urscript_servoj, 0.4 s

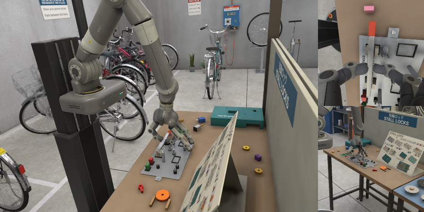R joints -1 36 8 130 -18 27 3, 411 48 37, -14 -2 -99, 98 14 -14, 8, tips 0 -18 157, 30 122 158, 0 13 160, -30 126 156. Torso joints 852. Base. Camera 874 -759 599, -47 80 -38, 88 47 -10
servoj([-0.0112, 0.6213, 0.1328, 2.2656, -0.3130, 0.4765, 0.0455])
rq_move(242)
set_thumb([0.000, -0.018, 0.157])
set_index([0.030, 0.122, 0.158])
set_middle([0.000, 0.013, 0.160])
set_ring([-0.030, 0.126, 0.156])
set_torso([0.852])
set_base([0.000, 0.000, 0.0000])

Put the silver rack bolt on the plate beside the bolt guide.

servoj([-0.0062, 0.6355, 0.1342, 2.2582, -0.3110, 0.4711, 0.0422])
rq_move(255)
set_thumb([0.000, -0.008, 0.151])
set_middle([0.000, -0.005, 0.149])
set_base([0.000, 0.000, -0.0002])
